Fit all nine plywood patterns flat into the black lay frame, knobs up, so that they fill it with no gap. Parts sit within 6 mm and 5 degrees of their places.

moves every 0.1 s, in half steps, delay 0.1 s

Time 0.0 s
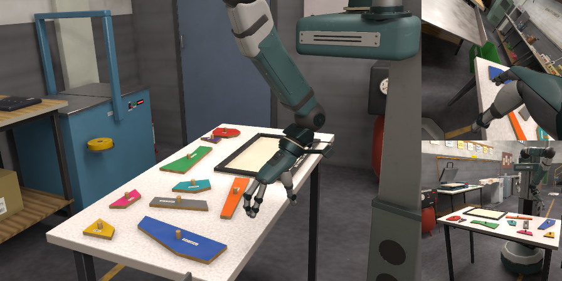C519 R530622478500600499408500461096t515488623i521606624m504606625e513493475

hold
Rm500498500
Ri498500500m500481499
Ri496500500m500456485
Ri495500500m501444462
Rm502457456
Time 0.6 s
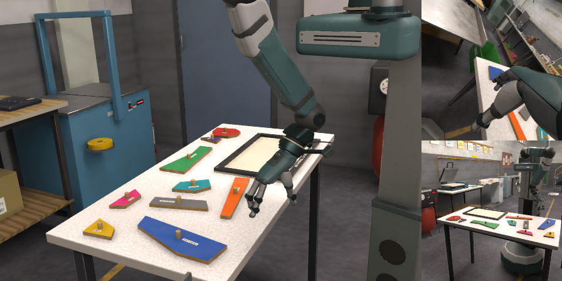C519 R530622478500600499408500461081t515488623i518606624m504563611e513493475

Ri498500500m502481467
Rm501495486
Rm501498493
Rt500501500i499499500m500500495
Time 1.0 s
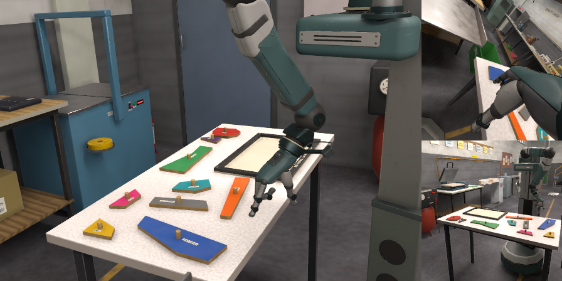C519 R530622478500600499408500461071t515488623i516605624m506543578e513493475

R496498501t500511501i499489501
R488494499500502500500t500514501
R471488500500504500500t500515501i500485501
R455482501500506500500t500513500i500487500
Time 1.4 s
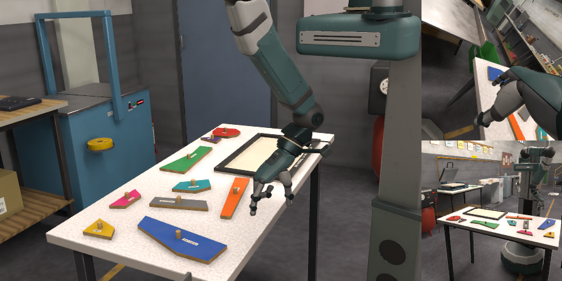C519 R527620478500600499407500463052t515501624i515593625m506544574e512490476

R436474501502506500500t500513500i500487500
R420466500502508500500t500503500i500499500
R408462501502508500500t500511500i501491500m500500499
R404460500502508500500t500504500i500496500m500500501
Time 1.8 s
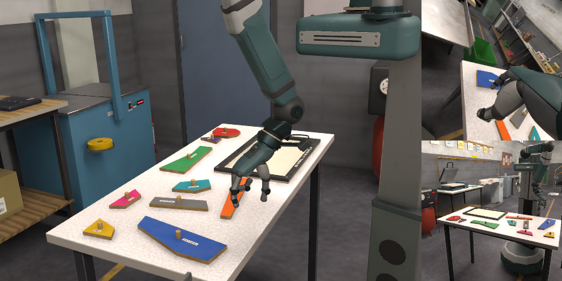C519 R511614477500600500405500468037t515511624i515583626m506544574e511477482

R404460500502506500500t500503500
R403460502502506500500t500503500i500495500m500499500
R405460503502506502500t500513498i501485498m500500497
R408460501t500504500i500495500m500500499
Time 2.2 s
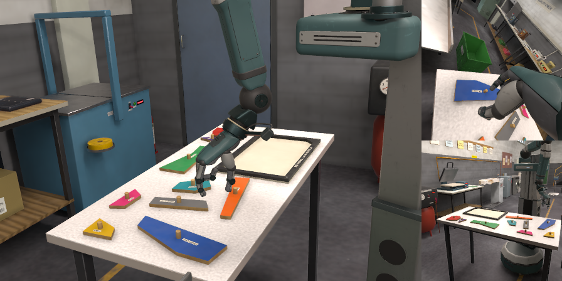C519 R490606477500600501404500472025t515518624i515573625m506543574e512465487

R418464501502504500500t500497500i500505500m500500501
R430470502
R447478501
R463484500
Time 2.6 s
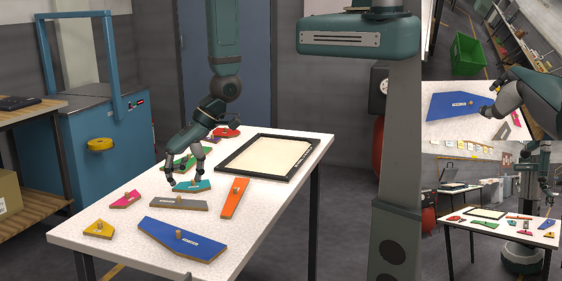C519 R475599477500600502404500474029t515516624i515578625m506543574e513459490

R477490501
R485494501
R494496501
hold
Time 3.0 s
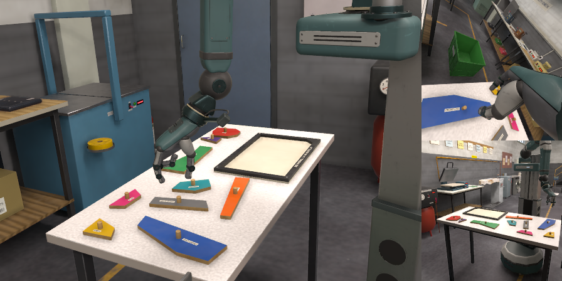C519 R472598477499600503403500474030t515516624i515578625m506543574e513458490

hold
hold
R500504500
R500516500e500516500
R500530500e500532500
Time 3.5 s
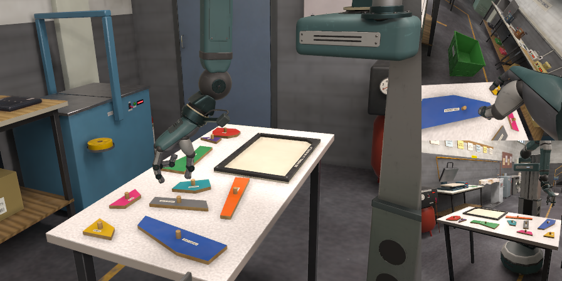C519 R472599477499600503403500474030t515516624i515578625m506543574e513459490

R500544500e500544500
R500552500e498552500
R500554502e496556499
R500544502e498544500
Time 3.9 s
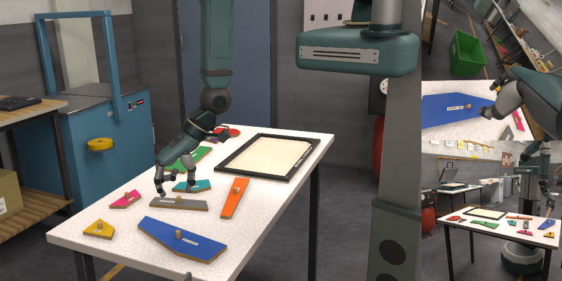C519 R472610477499600503403500474030t515516624i515578625m506543574e512470490

R500536500e500536500
R502536500e502536500
R500542500e500542500
R500540500e500540500
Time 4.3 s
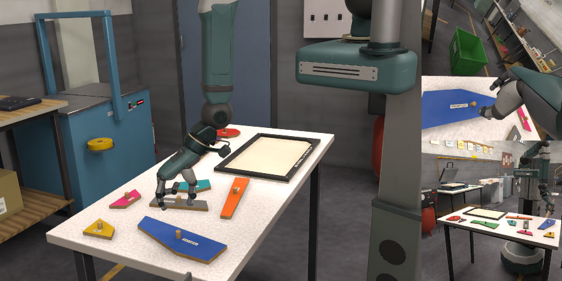C519 R472618477499600503403500474030t515516624i515578625m506543574e512479490

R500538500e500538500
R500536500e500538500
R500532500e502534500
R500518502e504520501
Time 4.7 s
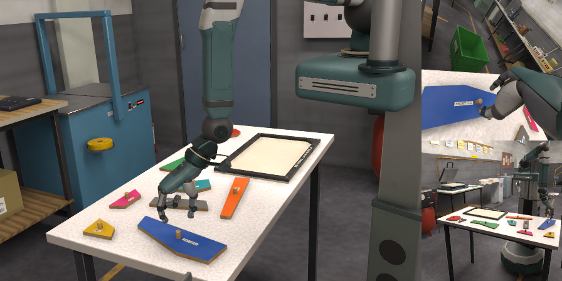C519 R472626477499600503403500474030t515516624i515578625m506543574e512486490

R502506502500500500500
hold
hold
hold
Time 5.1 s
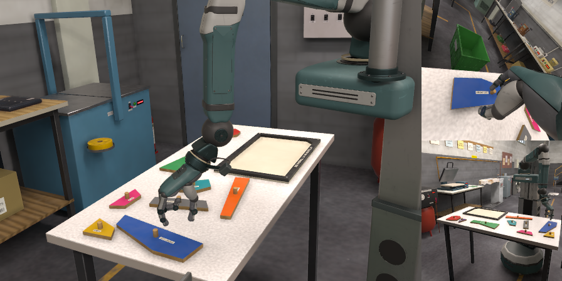C519 R472627477499600503403500474030t515516624i515578625m506543574e513487490

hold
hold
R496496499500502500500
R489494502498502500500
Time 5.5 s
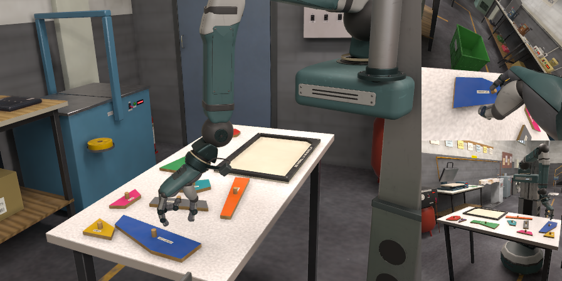C519 R471626477499600502403500474030t515516624i515578625m506543574e513487490

R472494506498506500500
R457498509496510499500
R448500512494512499500
R450500512494512499500
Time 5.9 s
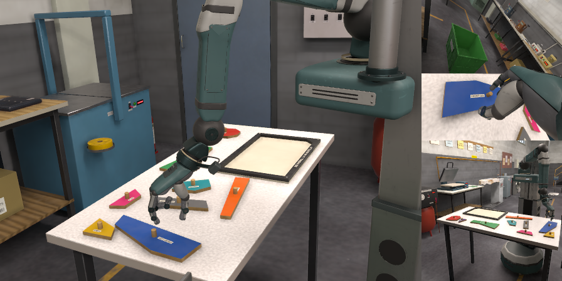C519 R464626478500600500402500480030t515516624i515578625m506543574e512488492

R461500508496510501500
R474500507498506502500
R483500505
R489500504500502500500
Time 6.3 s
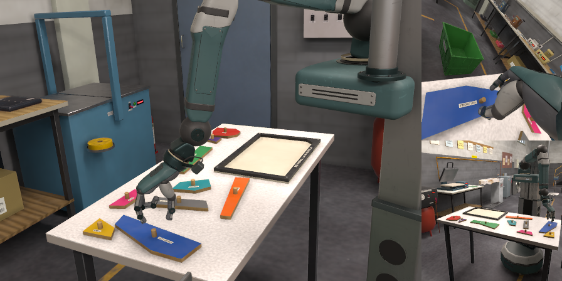C519 R457626480500600498401500485030t515516624i515578625m506543574e511490494

hold
hold
hold
R498506502t500512500i500488500
R493514503t500505500i500496500m500500499
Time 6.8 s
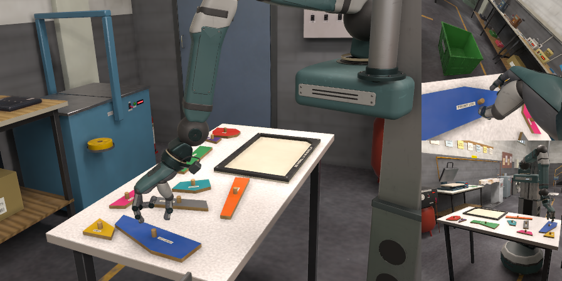C519 R456626480500600497401500486030t515516624i515578625m506543574e511490494

R493526505t501515498i501487498m500500497
R493536505502498500500t500504500i500495500m500501500
R497534504i500497500m500500501
R500528502t499498501i499502501
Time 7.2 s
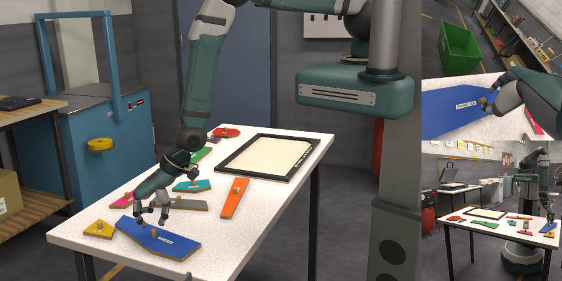C519 R455632481500600498401500485012t516528624i516567625m506544573e509496494

R500520500t501511497i501489497m500500499
R500512500t499500500i499500500m500500501
Rt501508498i501492498m500500499
Rt499495501i499505501m500500501
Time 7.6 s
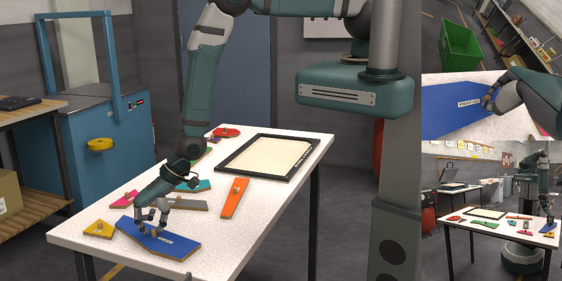C519 R455636481500600498401500485007t515531623i516563624m506543574e509499494

R500500500t500497501
hold
Rt500503501i500499501
Rt500505500
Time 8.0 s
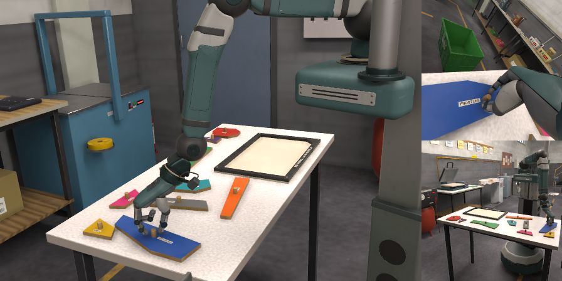C519 R455636481500600498401500485012t515528624i515566625m506543574e509499494

R502498498t500505500i500497500
Rt500505500i500495500
Rt500504500i500495500
Rt500505500
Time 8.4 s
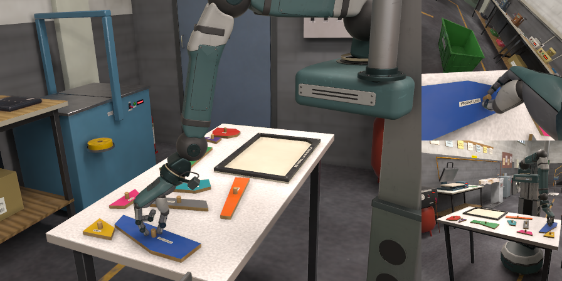C519 R455635480500600498401500485004t515533625i516562625m506543574e509499494

Rt500505500i501495500
Rt500503499i500497499
Rt500506497i501493497m500500498
R502502500500500498500t501510496i502489496m500500497
Ri502490497
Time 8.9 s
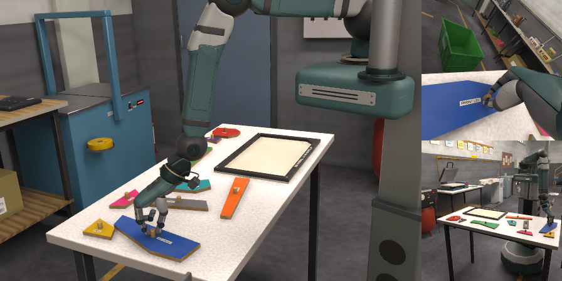C519 R455636480500600498401500485001t515535624i516559625m506544574e509499494

Rm500500497
Rm500500497
Rm500500497
R500498500
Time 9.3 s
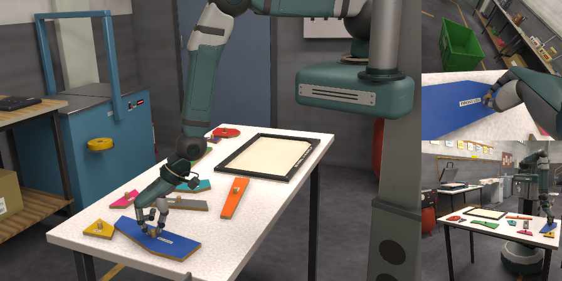C519 R455636480501600499401501485001t515536624i516559625m506544570e509499494

R500490500m500500497
R502476502
R503454507500502500500
R509436516500504500500m500500497
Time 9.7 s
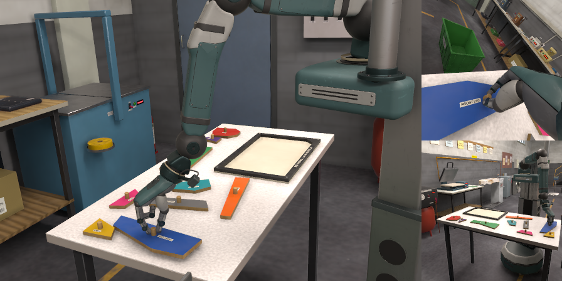C519 R455632481501600499401501485001t515536624i516559625m506544567e510494495

R527438547500510500500
R545450579500516500500
R557470598500520500500m500501498
R562486605500522500500
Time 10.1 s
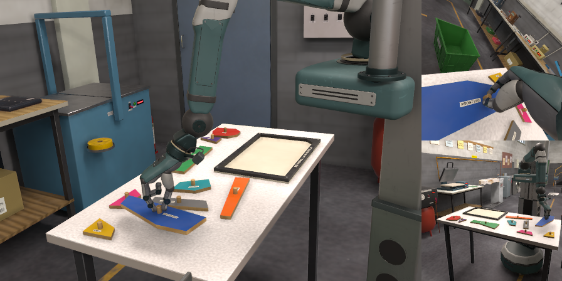C519 R462620493500600498400500494001t515536624i516559625m506544564e513482503

R566496606500524500500
R570500605500526498500
R572500605500528498500
R572498603500528500500
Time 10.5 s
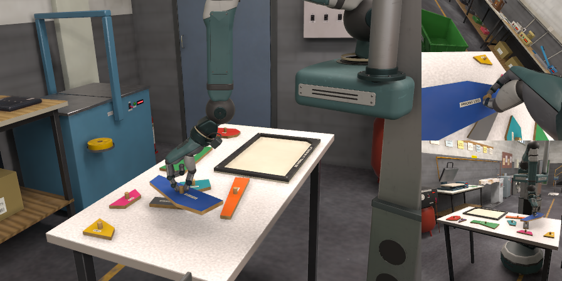C519 R476620514500600497401500512001t515536624i516559625m506545563e514479517

R577500602500530500500
R579500600500530500500
R581500601500532500500
R581500599500534498500
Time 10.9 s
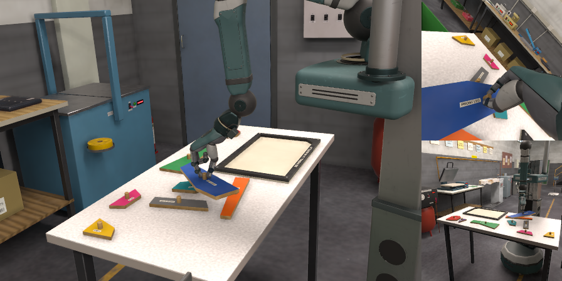C519 R492619535499600497406500533001t515536624i516559625m507545563e518479533

R584500595500534498500
R588500596500536500500
R590500595500538500500
R591500591500538500500
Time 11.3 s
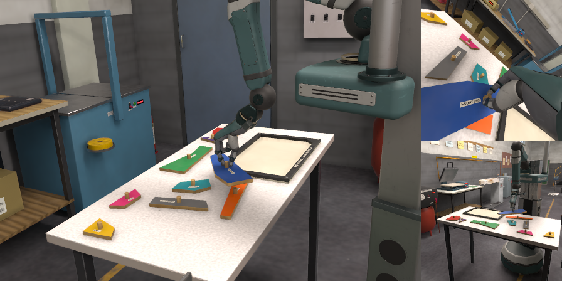C519 R509619554498600497417500556001t515536624i516559625m506545563e527480551

R592500589500538498500
R594500589502538498500t503510497i501491497
R596500588502540500500
R601502585500540500500
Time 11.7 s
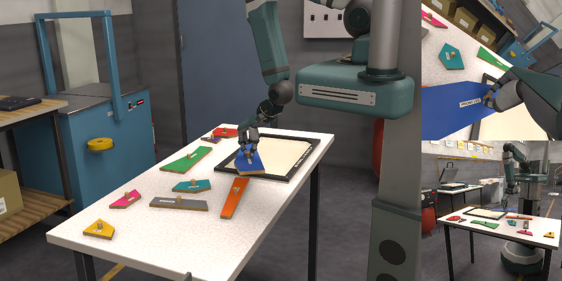C519 R527619572497600497436500577001t516536624i516559625m507545563e541480568

R602504581500540498500
R598510578500538498500
R586516567500532500500
R572522554502526500500t500510497
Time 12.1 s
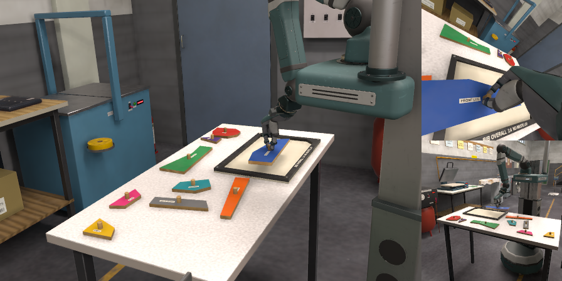C519 R547621588497600498460501592001t517536624i516559625m507545563e558482580

R549526537502518498500
R530526523500510498500
R516520512
R507512504
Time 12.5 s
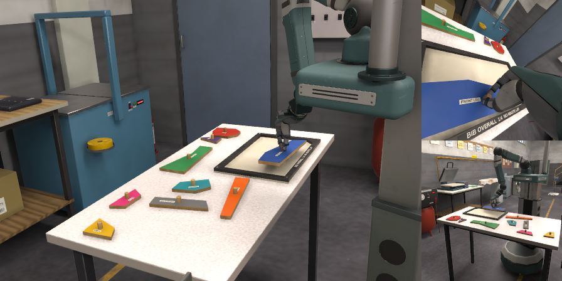C519 R556626595496600498471501596001t516536624i516559625m507545563e564487584

R504506501
hold
hold
hold
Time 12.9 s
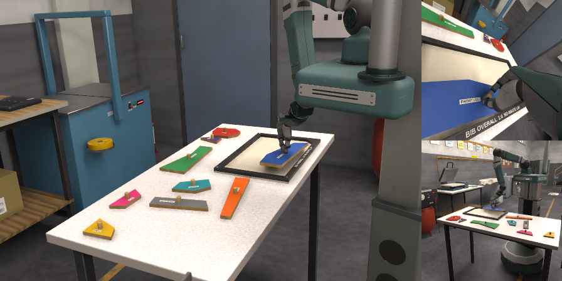C519 R556627595497600498471501596001t516536624i516559625m507545563e565488585

R500500500504498501500
R500502500506496499500
R498514500507494497500
R498524500507494497500
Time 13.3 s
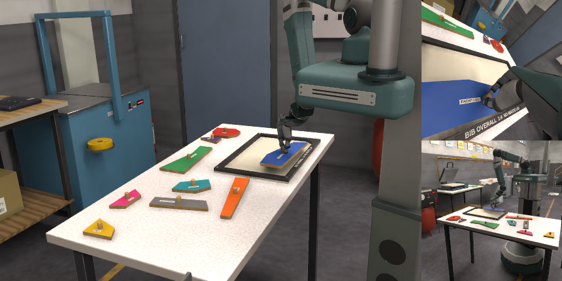C519 R556628595497600501469498595001t516536624i516559625m507545563e564490586

R498526502504496499500
R500524500
R503518496
R504510493
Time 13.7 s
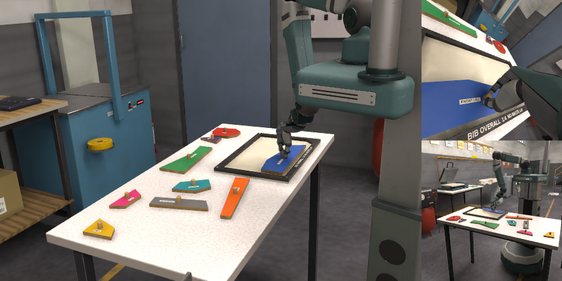C519 R556633595498600504467496594001t516536624i516559625m507545563e563496587

R505504487
R506500483
R505498487
R504498493
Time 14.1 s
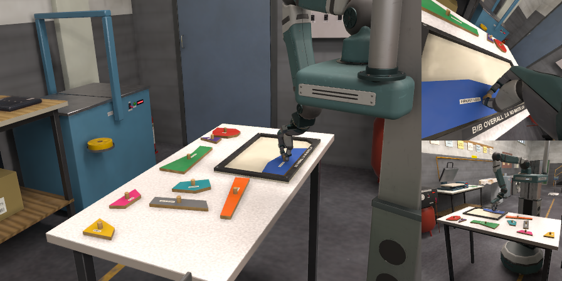C519 R557634592498600504467496594001t516536624i516559625m507545563e563498587

R501500496
hold
hold
Rt500508497
